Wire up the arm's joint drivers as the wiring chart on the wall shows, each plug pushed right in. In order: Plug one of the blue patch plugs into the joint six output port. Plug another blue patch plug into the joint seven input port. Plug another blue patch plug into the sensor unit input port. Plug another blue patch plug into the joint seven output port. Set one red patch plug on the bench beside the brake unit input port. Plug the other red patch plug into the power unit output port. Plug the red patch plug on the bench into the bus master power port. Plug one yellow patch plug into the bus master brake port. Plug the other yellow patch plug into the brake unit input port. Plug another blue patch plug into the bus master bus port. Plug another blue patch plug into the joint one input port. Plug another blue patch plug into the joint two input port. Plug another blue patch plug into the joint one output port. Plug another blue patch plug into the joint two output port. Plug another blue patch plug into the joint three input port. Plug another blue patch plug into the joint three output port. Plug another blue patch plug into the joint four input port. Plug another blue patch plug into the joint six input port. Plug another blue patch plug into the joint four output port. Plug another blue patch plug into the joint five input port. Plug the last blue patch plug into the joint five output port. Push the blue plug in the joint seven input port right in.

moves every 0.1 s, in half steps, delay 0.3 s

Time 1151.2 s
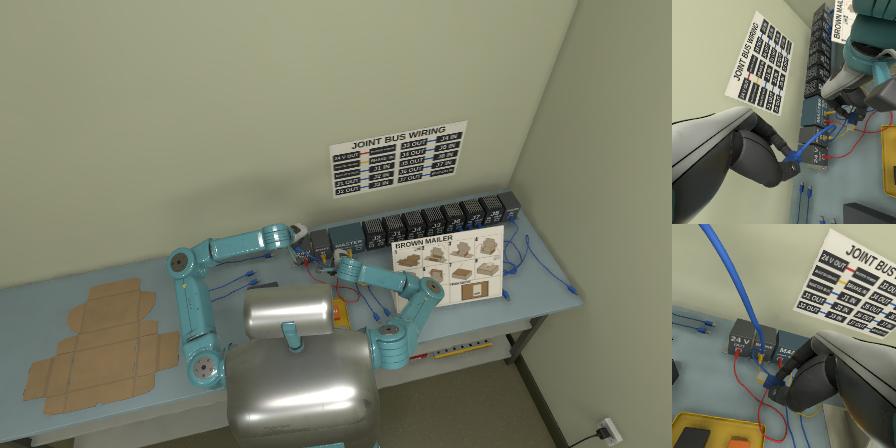C551 R484817454468595505516500599003t515534624i517559625m507545563e562806419 L455780454478597513447500415003t517465624i517440625m506455562e384751419

hold
hold
hold
hold
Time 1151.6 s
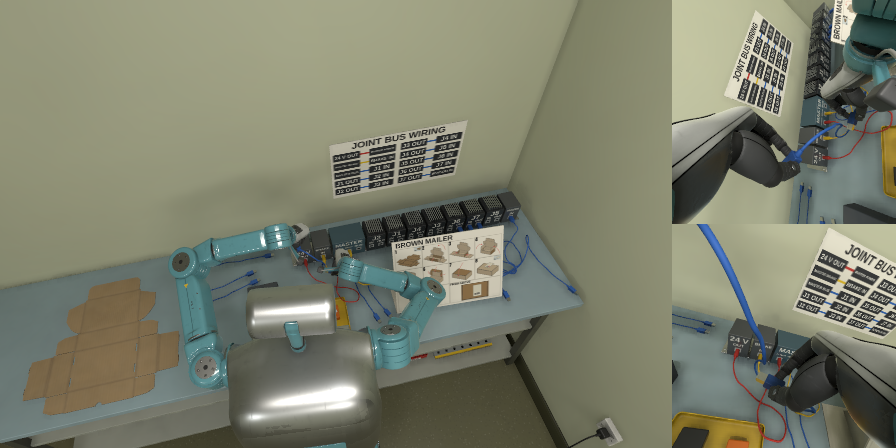C551 R486817454467594505516500599003t515534624i517559625m507545563e562806419 L457779454478597513447499415003t516465624i517440625m506455562e384751419

hold
hold
hold
hold
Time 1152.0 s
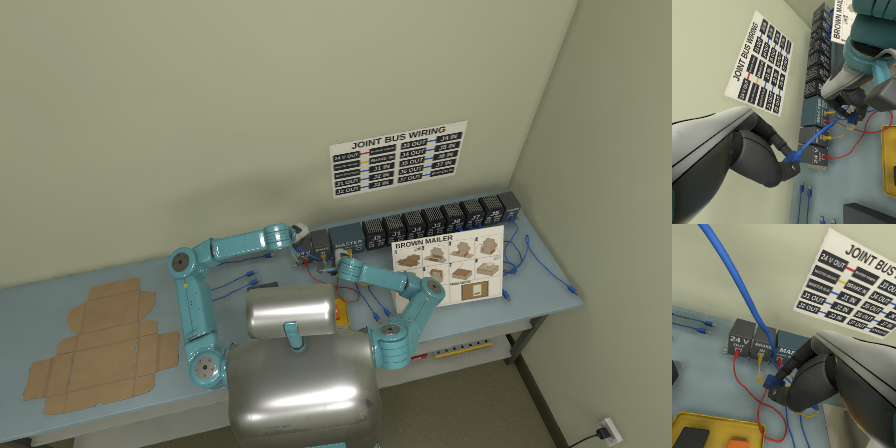C551 R486817454467594505516500599003t515534624i517559625m507545563e562806419 L457779454478597513447499415003t516465624i517440625m506455562e384751419

hold
hold
hold
hold
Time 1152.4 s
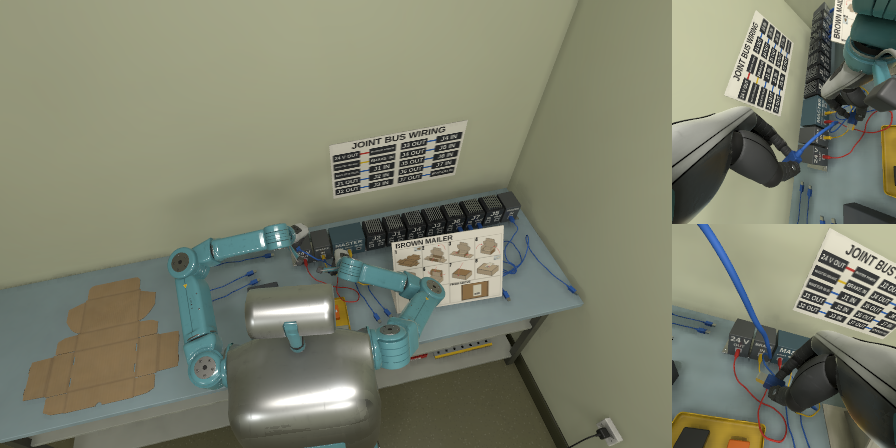C551 R486817454467594505516500599003t515534624i517559625m507545563e562806419 L457779454478597513447499415003t516465624i517440625m506455562e384751419

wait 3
R505508506500506500500 L505500506
R514518515500514500500 L512500514500502500500
R524532525500524500500 L521500522500506500500
R535544534500536500500 L531500532500508500500
R542558544500546500500 L540500540500508500500
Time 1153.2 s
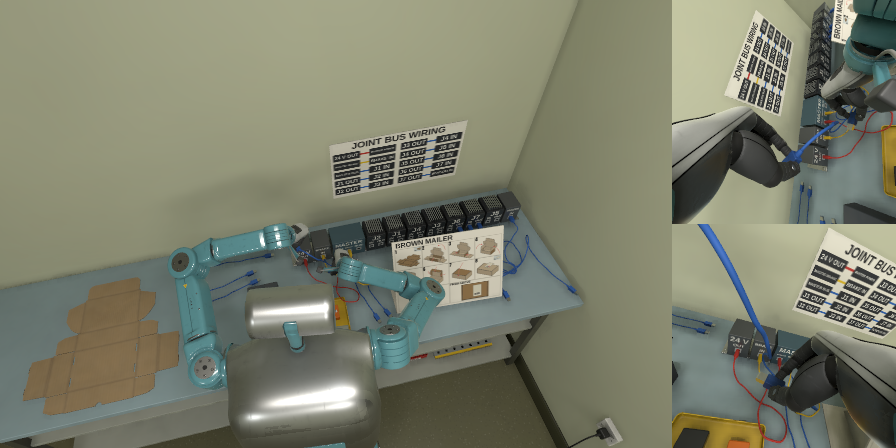C551 R486818455467594506518500598003t515534624i517559625m507545563e562806419 L457779454478597513447499415003t516465624i517440625m506455562e384751419

R549568552500552500500 L545500547501510498500
R551572556500556500500 L547500551501512498500
R551572556501556498500 L547502551503512500500
R552572554501556498500e478520497 L546502550503510500500
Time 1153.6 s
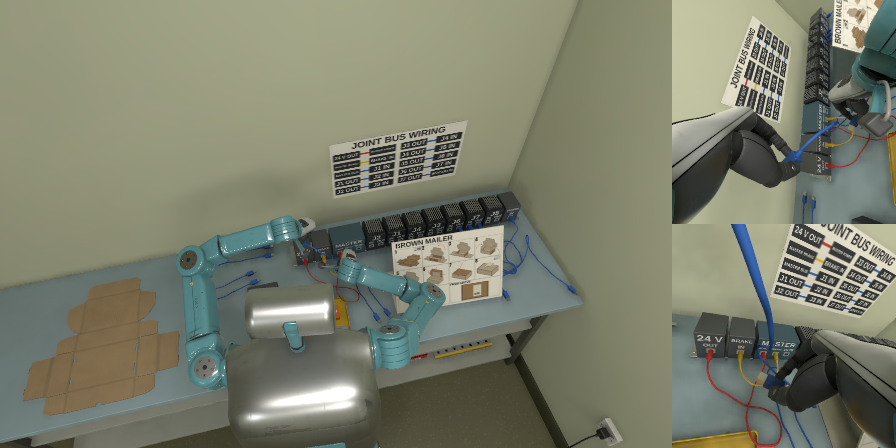C551 R493827462470594514542500591003t515534624i517559625m507545563e562810416 L463779461478597513443499418003t516465624i517440625m506455562e391751421

R550570550503556500500e473518500 L545500547501510498500
R543568543503554500500e467522501 L540500543501510498500
R537564534500552500500e460522504 L535502537501508498500e544492497
R529554525500546500500 L528500530503506500500e537488497
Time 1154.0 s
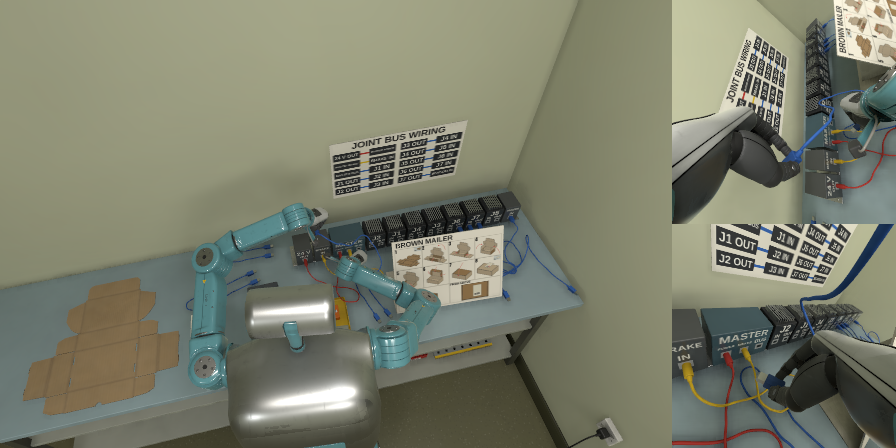C551 R504843475478595524575500567003t515534624i517559625m507545563e559816414 L473780472480597516437499422003t516465624i517440625m506455562e401752423

R523544516501536498500 L521498522503504500500e528486495
R514532508501526498500 L514500512e520486497
R507520505502516501500 L507498507500502500500e508492496
R503510502502508501500 Le506496499
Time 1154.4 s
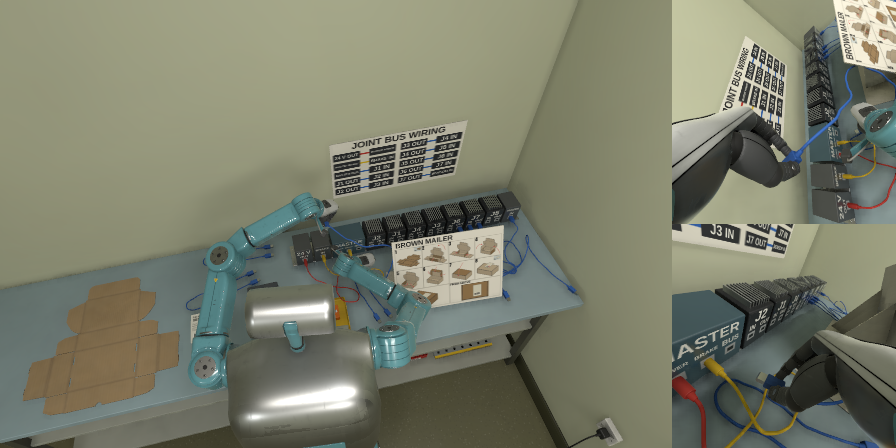C551 R513856483489594531594500534003t515534624i517559625m507545563e551820414 L481780480481597517433500426003t516465624i517440625m506455562e411751423

L502500501
L502500501501500498500
hold
hold
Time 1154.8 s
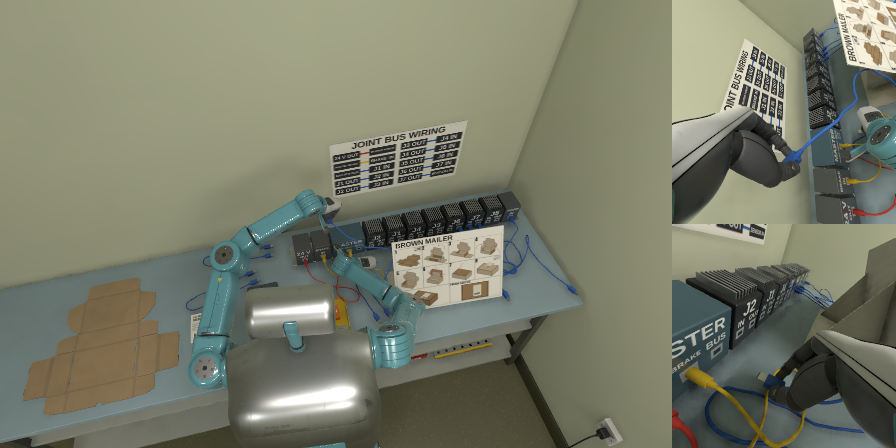C551 R515861484493594533598500521003t515534624i517559625m507545563e547821415 L483779482481597517431500427003t516465624i517440625m506455562e414749422

hold
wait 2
R500500507 Lt503484494
R498500516
R495500528498500499500
